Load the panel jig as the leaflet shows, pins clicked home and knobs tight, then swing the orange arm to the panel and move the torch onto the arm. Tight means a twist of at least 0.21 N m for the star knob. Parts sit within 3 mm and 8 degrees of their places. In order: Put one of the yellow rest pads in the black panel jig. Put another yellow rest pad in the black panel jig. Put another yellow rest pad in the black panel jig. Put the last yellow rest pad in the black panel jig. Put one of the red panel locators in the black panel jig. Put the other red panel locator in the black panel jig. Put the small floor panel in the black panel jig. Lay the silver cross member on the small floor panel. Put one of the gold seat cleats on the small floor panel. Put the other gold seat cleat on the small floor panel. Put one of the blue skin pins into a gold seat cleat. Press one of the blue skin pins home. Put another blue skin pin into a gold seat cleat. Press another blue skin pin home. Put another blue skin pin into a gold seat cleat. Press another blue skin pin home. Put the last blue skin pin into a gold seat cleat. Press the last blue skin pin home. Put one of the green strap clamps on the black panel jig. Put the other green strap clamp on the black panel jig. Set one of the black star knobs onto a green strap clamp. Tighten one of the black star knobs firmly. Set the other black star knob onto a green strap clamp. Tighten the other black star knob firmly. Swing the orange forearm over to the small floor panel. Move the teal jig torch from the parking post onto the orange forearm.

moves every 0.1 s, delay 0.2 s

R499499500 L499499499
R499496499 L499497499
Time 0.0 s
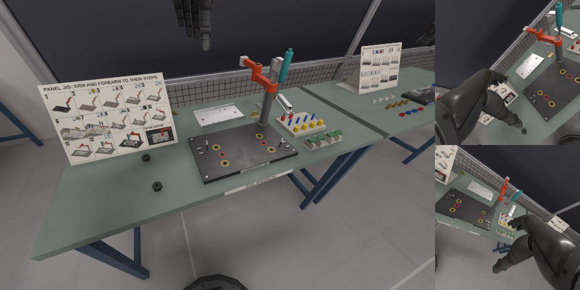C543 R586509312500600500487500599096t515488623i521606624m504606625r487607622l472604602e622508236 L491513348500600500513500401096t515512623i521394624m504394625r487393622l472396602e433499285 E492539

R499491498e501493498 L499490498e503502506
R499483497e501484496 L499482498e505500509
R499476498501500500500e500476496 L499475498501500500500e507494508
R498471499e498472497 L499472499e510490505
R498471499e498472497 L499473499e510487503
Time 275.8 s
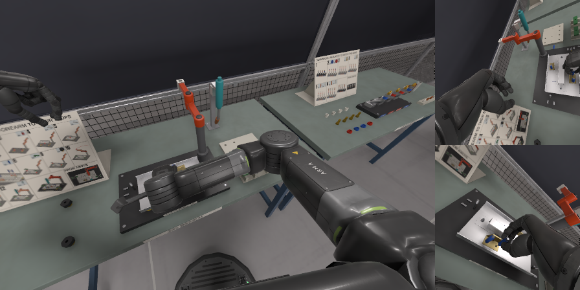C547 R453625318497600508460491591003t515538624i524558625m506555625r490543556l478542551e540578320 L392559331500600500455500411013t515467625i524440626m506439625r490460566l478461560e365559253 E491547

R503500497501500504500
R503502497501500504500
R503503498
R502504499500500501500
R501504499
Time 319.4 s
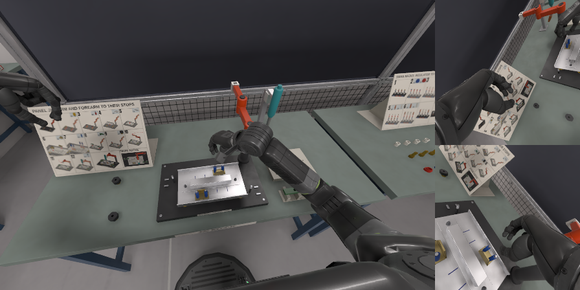C547 R497613347488599511439484577020t515529624i524564625m506564625r490540566l479540559e580608294 L392559331500600500455500410013t515467625i524440626m506439625r490460566l478461560e364559253 E491547

R474495495
R486497497
hold
hold
hold
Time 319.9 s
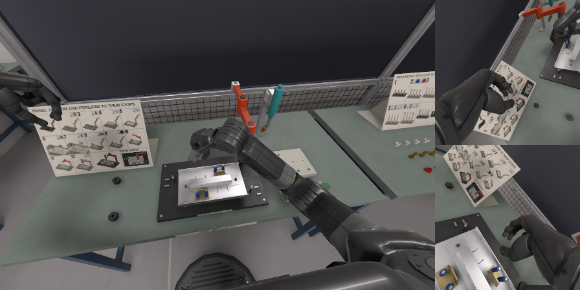C547 R482610345489599511439484577020t515529624i524564625m506564625r490540566l479540559e566608300 L392559331500600500455500410013t515467625i524440626m506439625r490460566l478461560e365559253 E491547

R501499499
hold
hold
R501499498
hold
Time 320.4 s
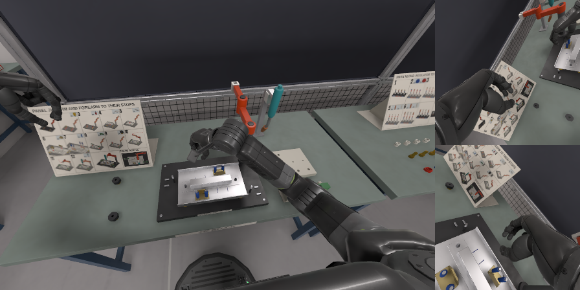C547 R482610345489599511439484577020t515529624i524564625m506564625r490540566l479540559e566608300 L392559331500600500455500411013t515467625i524440626m506439625r490460566l478461560e365559253 E491547

hold
hold
B499497497
B495487488
B489473476
B482460465
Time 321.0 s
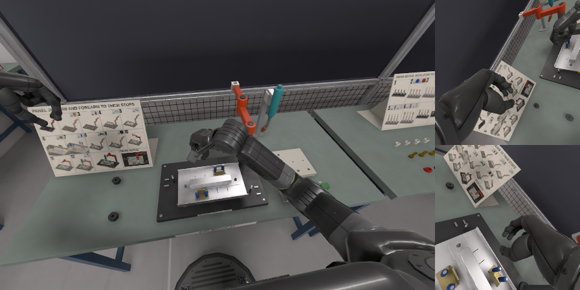C547 R482610344489599511439484577020t515529624i524564625m506564625r490540566l479540559e567608299 L392559331500600500455500410013t515467625i524440626m506439625r490460566l478461560e365559253 E491547

B478452457
B476447453
B476446452
B478450455
B481458462
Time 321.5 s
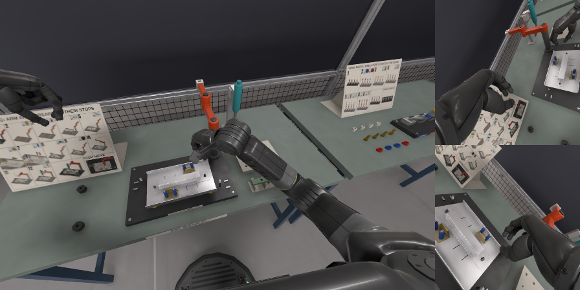C547 R483610344488599511439484578020t515529624i524564625m506564625r490540566l479540559e567609299 L393558331499600500455500411013t515467625i524440626m506439625r490460566l478461560e365559253 E491547

B486469471
B492482483
hold
hold
hold
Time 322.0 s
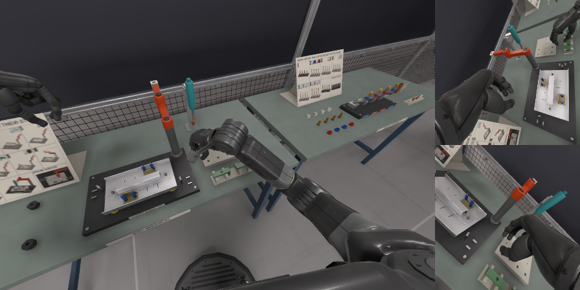C547 R481610344488599511439484577020t515529624i524564625m506564625r490540566l479540559e563608300 L391558331499600500455500411013t515467625i524440626m506439625r490460566l478461560e362559253 E491547

hold
hold
hold
hold
hold
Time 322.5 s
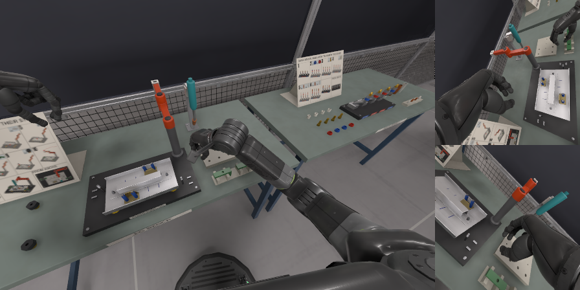C547 R482610344489599511439484578020t515529624i524564625m506564625r490540566l479540559e567608299 L392559331500600500455500410013t515467625i524440626m506439625r490460566l478461560e365559253 E491547

hold
R507505499499502499500t500495500i500506500m500506500 L501499499
R516511499498505498500t500493500i500507500m500507500
R524518499497508497500t500494500
R528522499496510496500
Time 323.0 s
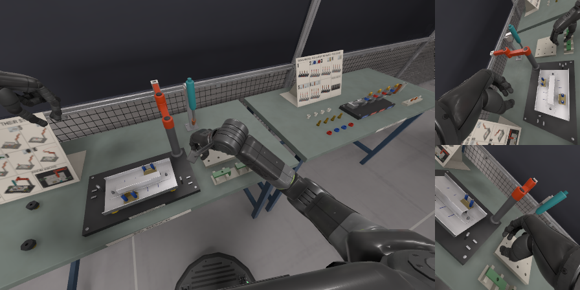C547 R483611344489599511439485578023t515528624i524566625m506566625r490540566l479540559e567609299 L392559331500600500455500410013t515467625i524440626m506439625r490460566l478461560e365559253 E491547

R530526499494512495500
R530526500494512495500
R527524500495511496500
R522522500496508497500
R513518499498505499500
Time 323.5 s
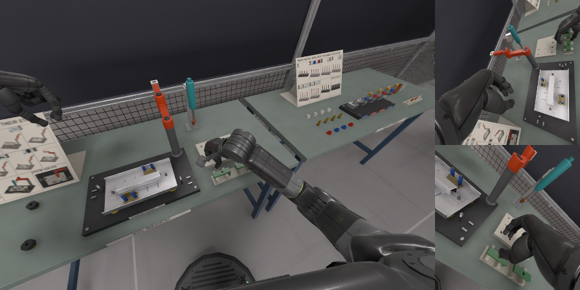C547 R496622344497600504453495588034t515522624i524571625m506571625r490540566l479540559e573612293 L392559331500600500455500411013t515467625i524440626m506439625r490460566l478461560e365559253 E491547

R506514499
R503509499
hold
hold
hold
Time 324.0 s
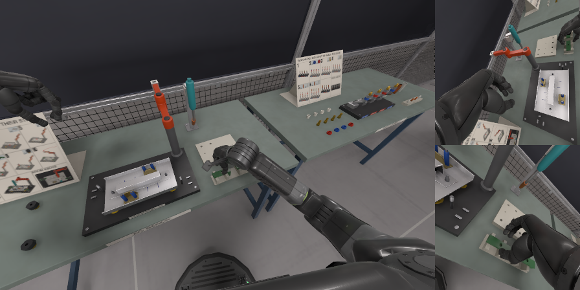C547 R502631344500600500461500592034t515522624i524571625m506571625r490540566l479540559e577614288 L392559331500600500455500411013t515467625i524440626m506439625r490460566l478461560e365559253 E491547

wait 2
R501505500
R501511500500499500500
R502516499
R501517499
R501513499500500500500
R501510499
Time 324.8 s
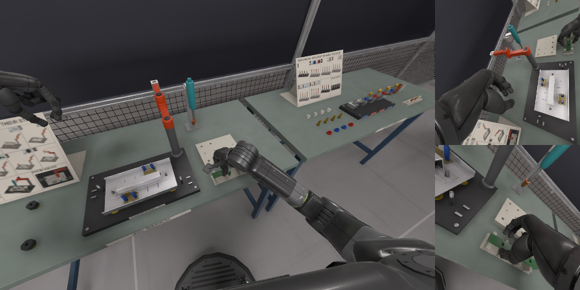C547 R502635344500600500460500592034t515522624i524571625m506571625r490540566l479540559e578615287 L392559331500600500455500410013t515467625i524440626m506439625r490460566l478461560e365559253 E491547

hold
hold
R501499500
Rt500506500i500495500m500495500
hold
Ri500495500m500495500
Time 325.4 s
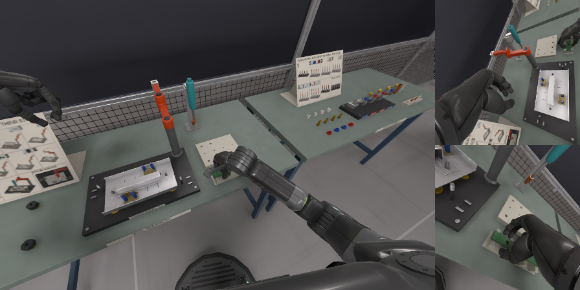C547 R502640344500600500460500592034t515522624i524571625m506571625r490540566l479540559e578616285 L392559331500600500455500411013t515467625i524440626m506439625r490460566l478461560e365559253 E491547

Rt500504500i500495500m500495500
Rt500504500i500495500m500495500
Rt500504500i500495500m500495500
Rt500504499i500498499m500498499
Rt501515495i499493497m499494496r500500498l500500498
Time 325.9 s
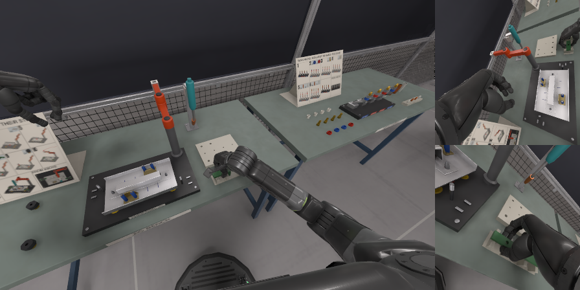C547 R502640344500600500460500592020t515529625i524564626m506564626r490540566l479540559e578616285 L392559331500600500455500411013t515467625i524440626m506439625r490460566l478461560e365559253 E491547

Rt503525491i498489496m499489495r500500497
Rt503527489i498487495m499487494l501500497
Ri498486496r500500497
Rr500500497l501501498
Rl500500498
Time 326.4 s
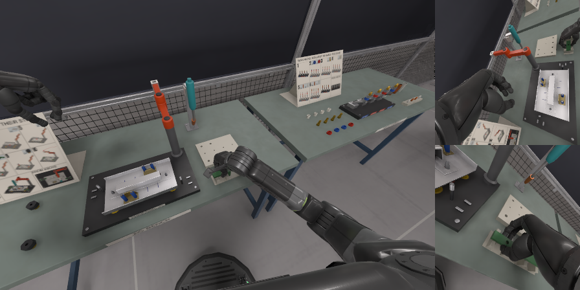C547 R502640344500600500460500592016t515532624i524563625m506563625r490540563l479540557e578616285 L392559331500600500455500411013t515467625i524440626m506439625r490460566l478461560e365559253 E491547

Ri497486495r500500497l500500498
hold
Rr500501497l500501498
R501496499
R501493499
R501484500r499501499l500501498
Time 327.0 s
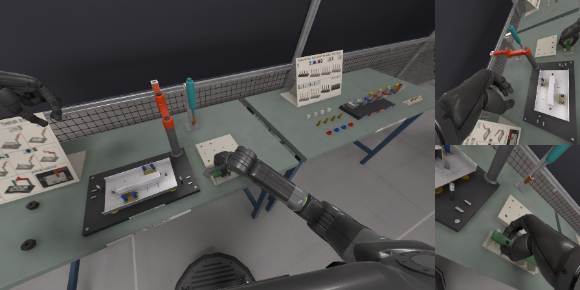C547 R502640344500600500460500592016t515532624i523563625m506563625r490540558l479540553e578616285 L392559331500600500455500411013t515467625i524440626m506439625r490460566l478461560e365559253 E491547

R499476499
R490470497
R478469494t502525490i499485495r500501499
R465477490
R455487487
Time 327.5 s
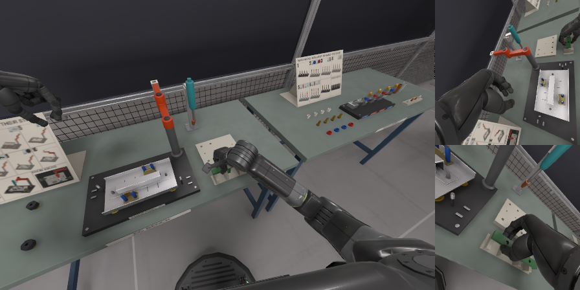C547 R501632343500600500460500592016t515532624i523563625m506563625r490542557l478542551e576615288 L392559331500600500455500411013t515467625i524440626m506439625r490460566l478461560e365559253 E491547

R450493486e460494517
R450493487e463488519
R453494488e462489514
R455495487e459494506
R463499489e465497501
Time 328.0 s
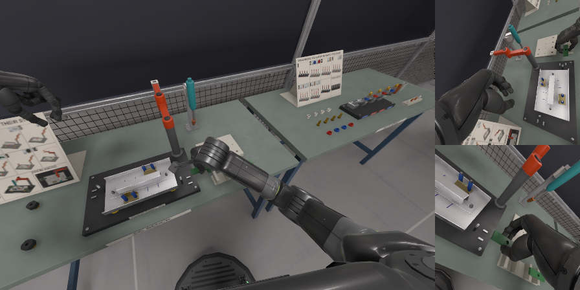C547 R479625338500600500460500592016t515531624i524562625m506563625r490542556l478542551e557612297 L392559331500600500455500410013t515467625i524440626m506439625r490460566l478461560e365559253 E491547

R471504491e474499498
R484510495
R494514497
R500509499
R501503499
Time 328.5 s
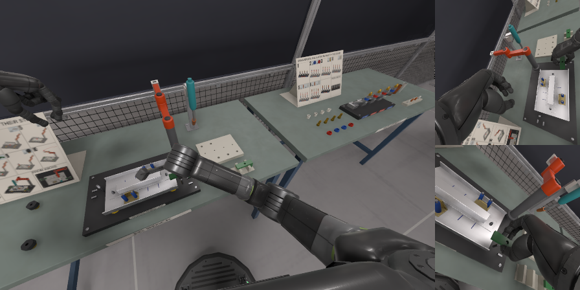C547 R461627334501600500460500592016t515531624i524562625m506563625r490542556l478542551e543611298 L392559331500600500455500410013t515467625i524440626m506439625r490460566l478461560e365559253 E491547

R501499499
hold
hold
hold
hold
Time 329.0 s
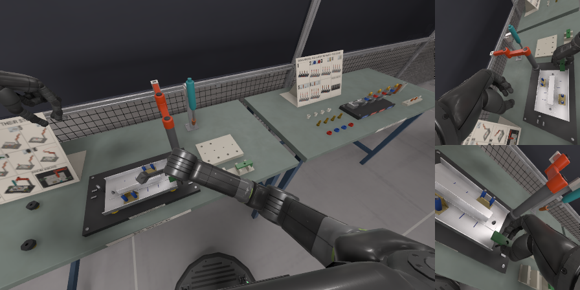C547 R461630334500600500460500592016t515531624i524562625m506563625r490542556l478542551e543612297 L392559331500600500455500411013t515467625i524440626m506439625r490460566l478461560e365559253 E491547

hold
hold
R502498499
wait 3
R502499500501500501500
R502499499502500503500
R502501498502500504500
R502503498
R502504499501500501500
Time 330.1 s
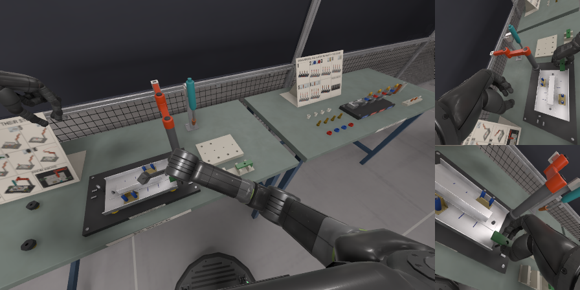C547 R461630334498600501460498592016t515531624i524562625m506563625r490542556l478542551e544612296 L392559331500600500455500411013t515467625i524440626m506439625r490460566l478461560e365559253 E491547

R501505500
R501505500
R501504499
R501504499
R501504499
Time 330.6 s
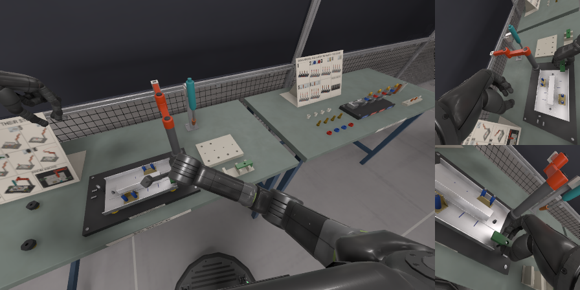C547 R461633334496600502460496592016t515531624i524562625m506563625r490542556l478542551e546614295 L392559331500600500455500411013t515467625i524440626m506439625r490460566l478461560e365559253 E491547

R501504499t504526490i497485494m500487495r500501500
R501504499
R501505499
R501505499
R502504499
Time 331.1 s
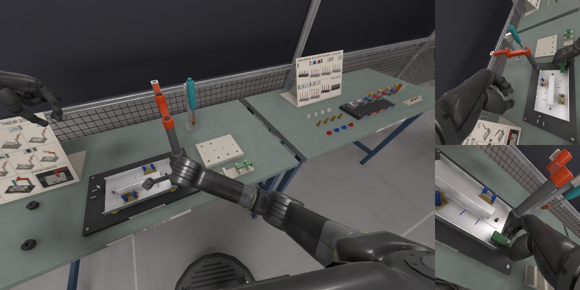C547 R461635334496600503460496592016t515531624i524562625m506563625r490543556l478542551e546615294 L392559331500600500455500411013t515467625i524440626m506439625r490460566l478461560e365559253 E491547

hold
R501498499
hold
R501499500
hold
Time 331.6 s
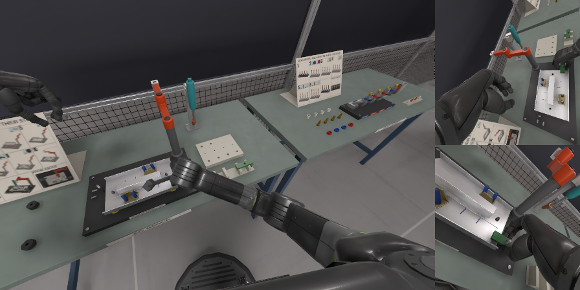C547 R461637334496600503460496592016t515531624i524562625m507563625r490543556l478542551e546615293 L392559331500600500455500411013t515467625i524440626m506439625r490460566l478461560e365559253 E491547

hold
hold
R502499499t502520493i498489496m499491496
Rt501507498i499496499m500497499
Rt500499500i500501500m500501500
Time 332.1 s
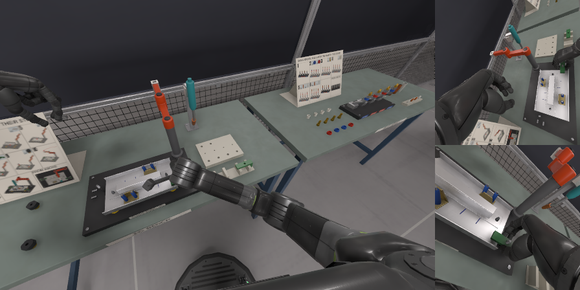C547 R461637334496600503460496592016t515531624i523562625m507563625r490543556l478542551e546615293 L392559331500600500455500411013t515467625i524440626m506439625r490460566l478461560e365559253 E491547

Rt500499500i500501500
Rt500498500i500502500m500502500
Rt500498500i500502500m500502500
Rt500496500i500504500m500504500
Ri500503500r500499501l500500501
Rr500498503l500499504
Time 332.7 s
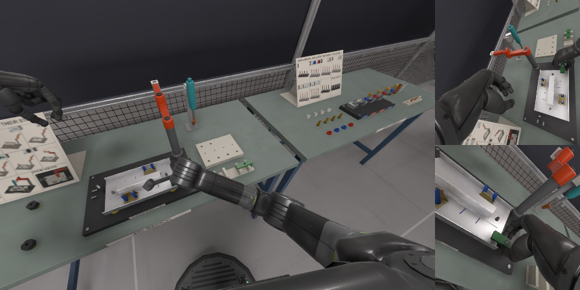C547 R461637334496600503460496592023t515528624i523566625m507566625r490543556l478542551e547615293 L392559331500600500455500411013t515467625i524440626m506439625r490460566l478461560e365559253 E491547

Rl500499503
Rt500498500i500502500m500502500r500499506l501498505
R501497500r500499505l500500503
R501494500r500500504l500500503
R501486499r500500502l500500502
